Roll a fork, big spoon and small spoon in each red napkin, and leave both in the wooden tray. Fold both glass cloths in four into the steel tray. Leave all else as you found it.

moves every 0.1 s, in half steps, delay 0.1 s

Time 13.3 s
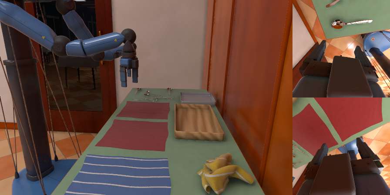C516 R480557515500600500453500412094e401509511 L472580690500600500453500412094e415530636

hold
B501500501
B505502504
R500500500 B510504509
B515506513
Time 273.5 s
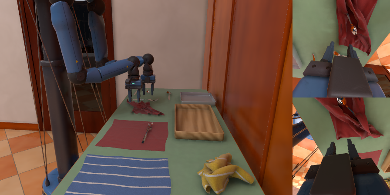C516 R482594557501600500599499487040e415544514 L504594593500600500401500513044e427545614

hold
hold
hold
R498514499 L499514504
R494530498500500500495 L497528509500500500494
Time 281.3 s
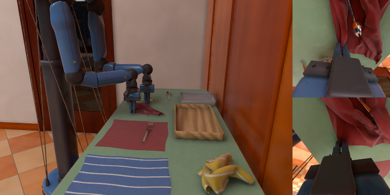C516 R480611556501600500599499487008e412545512 L502611599500600500401500513008e424545615

R498502499499500502497
hold
hold
R499502497500500500509
hold
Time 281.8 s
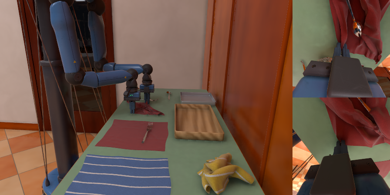C516 R480611556500600500599500487002e412545513 L502611599500600500401500513008e424545615

hold
R500502500
R500502500500500500495 L500500500500500500495
hold
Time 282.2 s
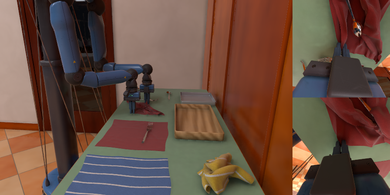C516 R479611555500600500599500487007e412545512 L502611599500600500401500513008e424545615

hold
R500502500
hold
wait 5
R496494499 L506490500
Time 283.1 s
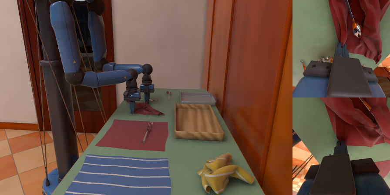C516 R480611555501600500599500487002e412545512 L502611599500600500401500513003e424545616

R493484495 L513478498
R491476495 L518470498
R489474494 L518468498
R487478493 L520472497
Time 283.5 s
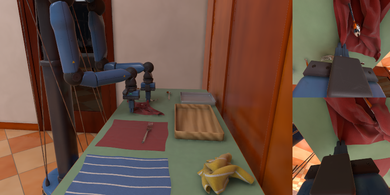C516 R478608555500600500599500487002e411545511 L504607599500600500401500513003e426545615

R486484493 L522480497
R484492492 L524492498
R482500492 L528500499
R481502489 L532502499
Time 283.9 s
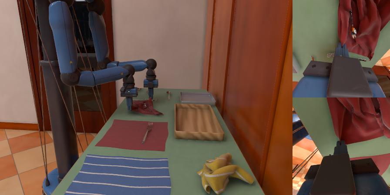C516 R474605553500600500599500487002e407545509 L510603598499600500401499513003e433544614

R479504486 L534506499
R477504486 L536506500
R475506487 L537506502
R475506487 L537508502
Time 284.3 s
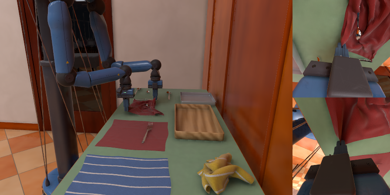C516 R470606550500600500599500487002e403545507 L517604598499600500401499513003e439543613

R476506485 L537510502
R477506486 L537508502501500498500
R477506488 L537506502
R477504488499500502500 L533506503
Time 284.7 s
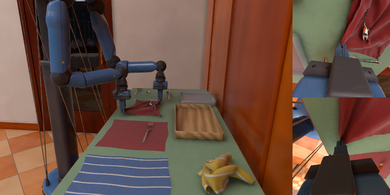C516 R465607547501600501599499487002e398544503 L525606598500600500401500513003e447541612

R481504489 L528506504
R484504490 L525504502
R486504491 L518502502
R490502492 L514500503
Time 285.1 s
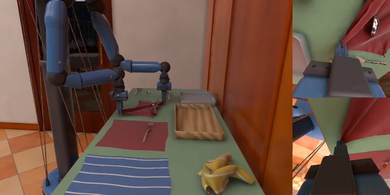C516 R461608545501600501599499487002e395543501 L531608599499600500401499513003e453539611

hold
hold
hold
hold
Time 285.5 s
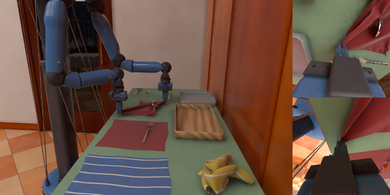C516 R461608545501600501599499487002e394543500 L532608599499600500401499513003e454539611

hold
hold
hold
hold
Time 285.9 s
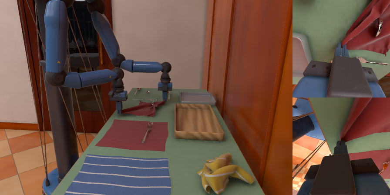C516 R461608545501600501599499487002e394543500 L532608599499600500401499513003e454539611

R494506498 L499500502
R496508499 L496506499
R498508499 L494508498
R498508499 L494506498501500498515
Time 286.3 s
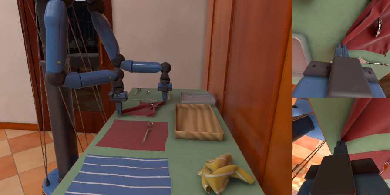C516 R461609545501600501599499487002e394543500 L531609598499600500401499513003e454539611

R499506497
hold
hold
hold
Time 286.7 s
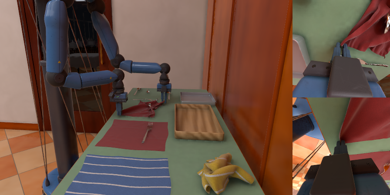C516 R461610545500600500599500487002e394543501 L531610598500600500401500513018e453539611

L498500499
L498500499500500500518
hold
hold
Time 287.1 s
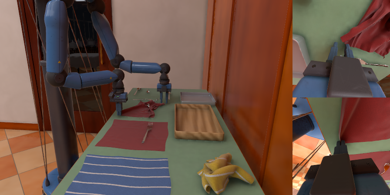C516 R461610545500600500599500487002e395543501 L531610598500600500401500513032e453539611

hold
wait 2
L500496500
L498478499
L496458501
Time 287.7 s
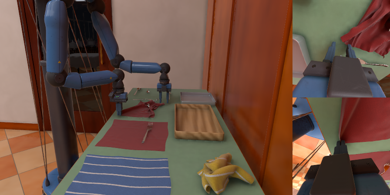C516 R461610545500600500599500487002e395543501 L531609598500600500401500513036e453539611

L491450501
L487452500
L479468495500494500500
L469486485500488500504
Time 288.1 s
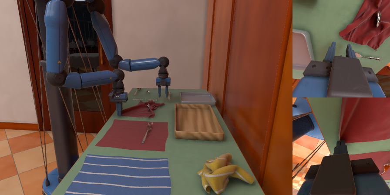C516 R461610545500600500599500487002e395543501 L528598598501600500401501511036e449541611

L457496472499482502500
L447496464499478502500
L442496461500474500500
L442498459500474500504
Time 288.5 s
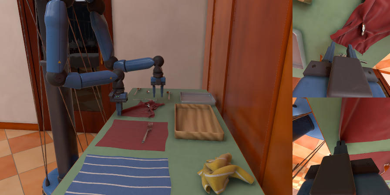C516 R461610545500600500599500487002e395543501 L517597590500600500400500495040e439543611

L451498464500478500500
L464498475499484502500
L481500487499490502500
hold
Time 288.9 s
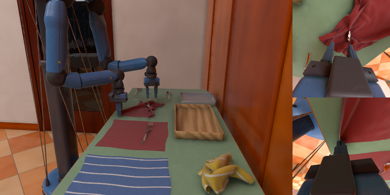C516 R461610545500600500599500487002e395543501 L508597584500600500402500482044e434544612

hold
hold
L496508494500498500496
L491518490500492500500
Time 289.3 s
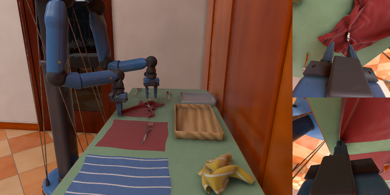C516 R461610545500600500599500487002e395543501 L509597584500600500402500481044e434544612

L485528488500490500495
L483532488500488500500
L484532486498486499500
L484530486498488499500
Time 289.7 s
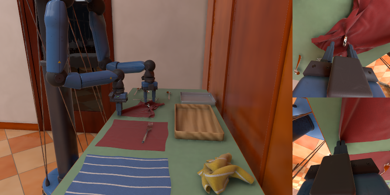C516 R461610545500600500599500487002e395543501 L505604581500600500404500472039e431544612

L486524491500490500495
L491516495500494500500
L497508497500498500494
hold
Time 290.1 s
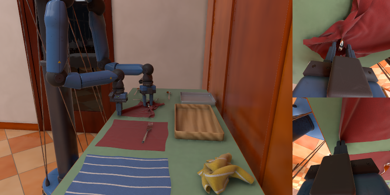C516 R461610545500600500599500487002e395543501 L503608580500600500406500467028e430544612

hold
L500498500500500500495
hold
L500500500500500500495
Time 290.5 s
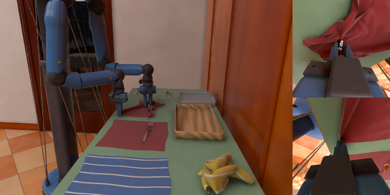C516 R461610545500600500599500487002e395543501 L503608580500600500406500467023e430544612

hold
L500500500500500500495
hold
L500498500500500500496
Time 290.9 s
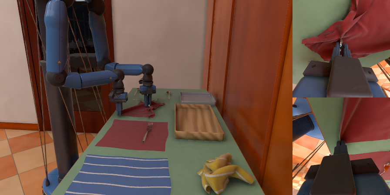C516 R461610545500600500599500487002e395543501 L503608580500600500406500467013e430544612

hold
L500500500500500500497
L500500500
hold
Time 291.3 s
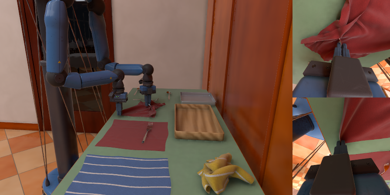C516 R461610545500600500599500487002e395543501 L503608580500600500406500467007e430544612

hold
L499494504500500500497
L497488508
L498486512
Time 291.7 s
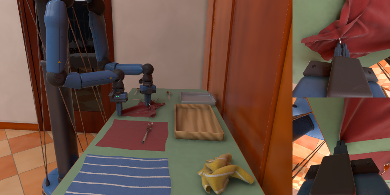C516 R461610545500600500599500487002e395543501 L503607580500600500406500467006e430544613

L497486514
L494486517
L492488523
L492488529
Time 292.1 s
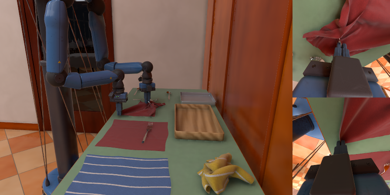C516 R461610545500600500599500487002e395543501 L502604584500600500406500467006e428545613

L490488535
L489488538
L486488540
R498500499 L488488540
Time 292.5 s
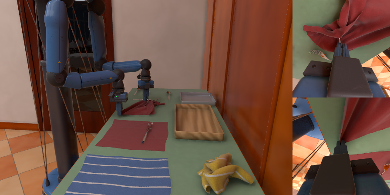C516 R461610545500600501599500487002e395543501 L499601592499600500406499467006e423545616

L488490540
L491490537
L493490533
L494492530
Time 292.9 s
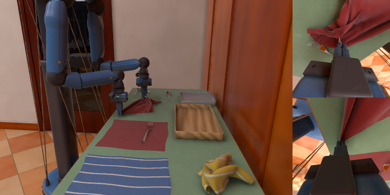C516 R461610545501600501599499487002e395543501 L496599600499600499406499467006e418545617

L496494524
L498496512
hold
hold
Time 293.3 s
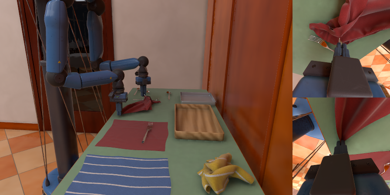C516 R461610545500600500599500487002e395543501 L495599603499600500406499467006e417545617

hold
hold
hold
hold
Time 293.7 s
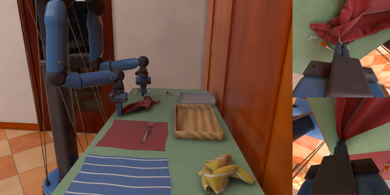C516 R461610545500600500599500487002e395543501 L495599603499600500406500467006e417545617

hold
hold
hold
hold
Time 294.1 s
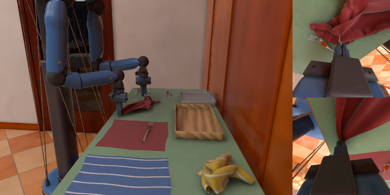C516 R461610545500600500599500487002e395543501 L495599603500600500406500467006e417545617

hold
hold
R498496499 L498496499501506498500
R499494497 L497492501501514498500
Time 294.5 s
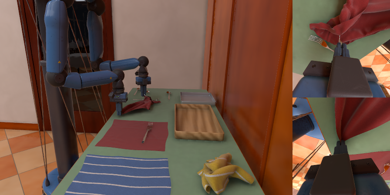C516 R461610545500600500599500487002e395543501 L495599603500600500405500468006e417545617

R499492497 L497490501500518500500
R499492497 L497488501500522500500
R499490496 L497486501500528500500
R501488496 L495486502500532500500
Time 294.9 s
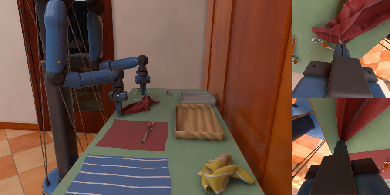C516 R461608544500600500599500487002e394543501 L495596603500600500401500483006e416545617

R499488496 L495486502500534500500
R499488496 L496486501500534500500
R499486496 L496484501499534502500
R499486496 L495484502499532502500
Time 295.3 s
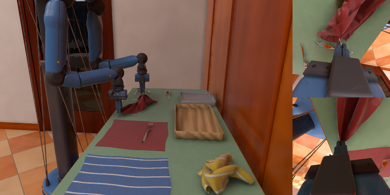C516 R461605543500600500599500487002e393543500 L494593604500600500401500513006e416544617

R498488495 L497484503500530500500
R498488495 L495484502500530500500
R499490496 L497486501500526500500
R499492496 L497488501500522500500
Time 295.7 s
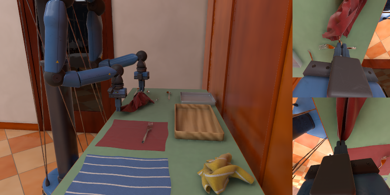C516 R460602542500600500599500487002e392543500 L493589604500600500406500535006e415544617

R499492496 L499488504500516500500
R499494496 L499490504500510500500
R499496496 L501492504500506500500
R500496494 L502492507500504500500
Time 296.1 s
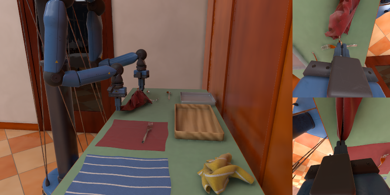C516 R460601541500600500599500487002e392543500 L493587605500600500410500543006e415544617

R498496493 L506492513
R496498494 L507494515500502500500
R496498494 L509494518
R498498493 L510494520500502500500
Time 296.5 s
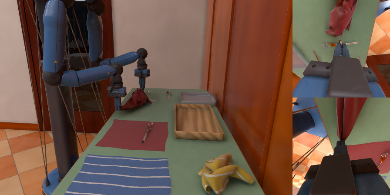C516 R460601540500600500599500487002e390543499 L494586608500600500411500545006e417545616

R498498493 L512494521
R496498494 L512494521
R496498494 L510496520
R496498494 L509496518
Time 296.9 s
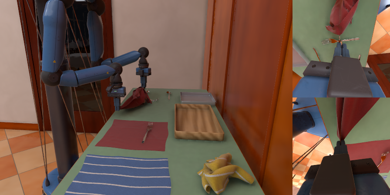C516 R459600538500600500599500487002e389542499 L497585613500600500411500545006e419545616

L507496515500502500500
R497500497 L506496513
hold
R499500497
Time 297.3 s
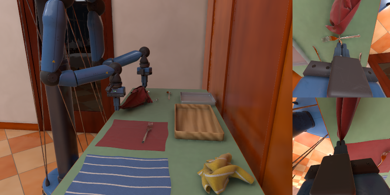C516 R459600538500600501599500487002e389542499 L498584615500600499411500546006e420545616

hold
hold
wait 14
L502498505
L504496508
